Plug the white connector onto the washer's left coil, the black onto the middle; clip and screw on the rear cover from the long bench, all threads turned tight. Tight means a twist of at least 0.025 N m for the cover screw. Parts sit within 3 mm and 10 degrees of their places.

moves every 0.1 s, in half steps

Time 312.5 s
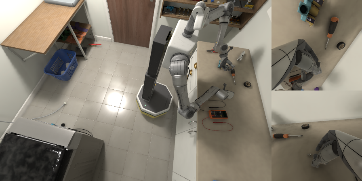C564 R724769381522574564594500467004t517536622i519565624m507547580r489543571e607745324 L736739424551500414500400500000t518458622i519440623m507453575r489456567e706665536

hold
R500500507500504500500
R501504516500508500500
R502506522500510500500
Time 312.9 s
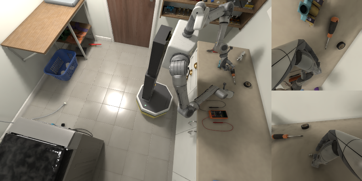C564 R725770383524574563593500464004t517536622i519565624m507547580r489543571e607747326 L736739424551500414500400500000t518458622i519440623m507453575r489456567e706665536

R505506526500512500500
R504508524500512500500
R502510518500510500500
R501510509
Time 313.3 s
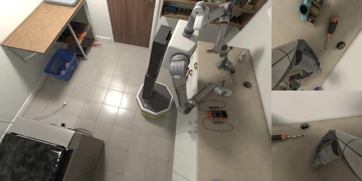C564 R726772388529574561590500457004t517536622i519565624m507547580r489543571e607751335 L736739424551500414500400500000t518458622i519440623m507453575r489456567e706665536

R498510501
R497508499
R497506499
hold
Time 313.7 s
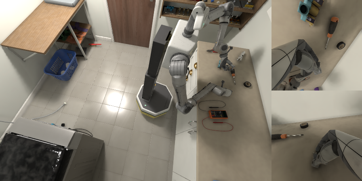C564 R726773388529574561590500457004t517536622i519565624m507547580r489543571e607752336 L736739424551500414500400500000t518458622i519440623m507453575r489456567e706665536

hold
L499498498
hold
Ri500501500
R497500499r501500500
R497496499
hold
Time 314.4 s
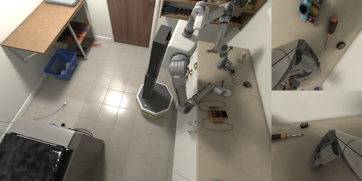C564 R726773388529574561590500457004t517536622i519566624m507547580r490544571e607752336 L736739424551500414500400500000t518458622i519440623m507453575r489456567e706665536

hold
hold
Rt500503500i500496500
Rt500504500i500495500r499500500
Rt501504500i501495500
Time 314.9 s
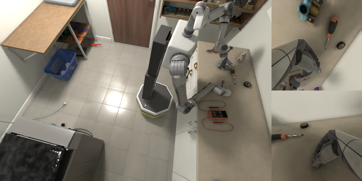C564 R726773388529574561590500457001t518538622i519563624m507547580r490544571e607752336 L736739424551500414500400500000t518458622i519440623m507453575r489456567e706665536

Rt501505500i501494500
Rt501505500i501494499
hold
Rt500502499i500498498r500500499
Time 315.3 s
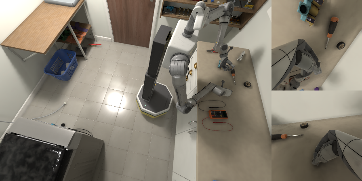C564 R726773388529574561590500457000t518541623i520559624m507547580r489543571e607752336 L736739424551500414500400500000t518458622i519440623m507453575r489456567e706665536

Rm500500498r500500497
Rm500500497
Rm500500497r500500497
hold
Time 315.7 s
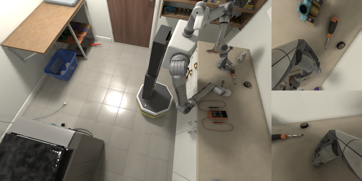C564 R726773388529574561590500457000t518541623i520558623m507547577r489543568e607752336 L736739424551500414500400500000t518458622i519440623m507453575r489456567e706665536

Ri500499500m500500498r500501498
hold
hold
R498496501
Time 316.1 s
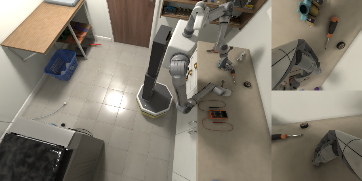C564 R726773388529574561590500457000t518541622i519559624m507547575r489544566e607752336 L736739424551500414500400500000t518458622i519440623m507453575r489456567e706665536

R498492501
R497488499
R498482497
R499472498
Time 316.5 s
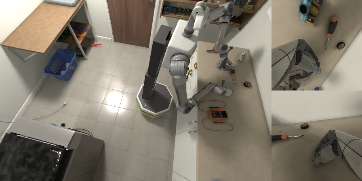C564 R726771388529574561590500457000t518541622i519559624m507547575r489544566e608752335 L736739424551500414500400500000t518458622i519440623m507453575r489456567e706665536

R497468499
R497472499
R497480499t500503499
hold
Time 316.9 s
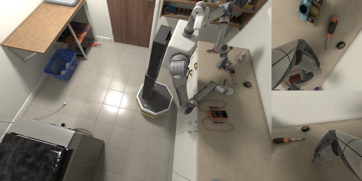C564 R726765388529574561590500457000t518541622i519559624m507547575r489544566e609750334 L736739424551500414500400500000t518458622i519440623m507453575r489456567e706665536

hold
hold
R490492492497500495500
R483486485491500489500e483498485
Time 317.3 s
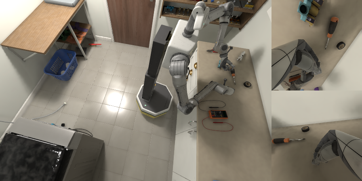C564 R726765387530574560590499457000t518541623i519559624m507547575r489544566e608751334 L736739424551500414500400500000t518458622i519440623m507453575r489456567e706665536

R472476475485498484500e471498478
R463468465480498480500e458500475
R456464457477498475500
R456462457474496471500
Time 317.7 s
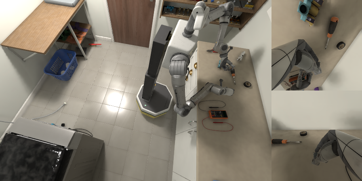C564 R720759380540577550589480459000t518541623i519559624m507547575r489544566e600751329 L736739424551500414500400500000t518458622i519440623m507453575r489456567e706665536

R455462456474496471500
R455462456473496472500
R453464457473496472500
R456464457474496471500
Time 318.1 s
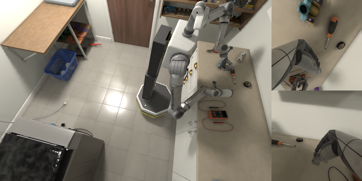C564 R711751370554576536584455468000t518541623i519559624m507547575r489544566e586751324 L736739424551500414500400500000t518458622i519440623m507453575r489456567e706665536

R456464457474496471500e436494482
R455464456474496471500
R454464454474496471500
R454464454474498471500
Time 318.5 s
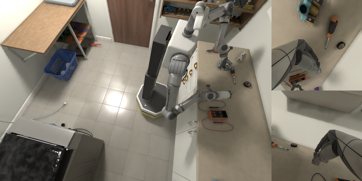C564 R703743360569569524573434481000t518541623i519559624m507547575r489544566e572750321 L736739424551500414500400500000t518458622i519440623m507453575r489456567e706665536

R455464456474498471500
R455464456474496471500
R457468456475496473500
R461472458477498475500
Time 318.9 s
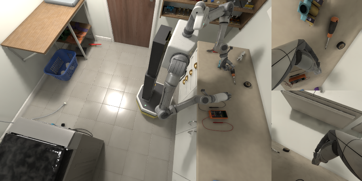C564 R694735351581557514558419497000t518541623i519559624m507547575r489544566e558750324 L736739424551500414500400500000t518458622i519440623m507453575r489456567e706665536

R469478467483498480500
R480484480489498486500
R489492490
hold
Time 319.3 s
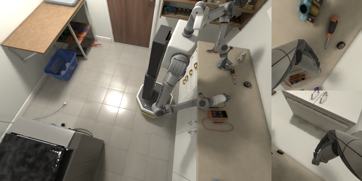C564 R690731346586550510550413505000t518541623i519559624m507547575r489544566e552752329 L736739424551500414500400500000t518458622i519440623m507453575r489456567e706665536

R499498498
hold
hold
B499498498
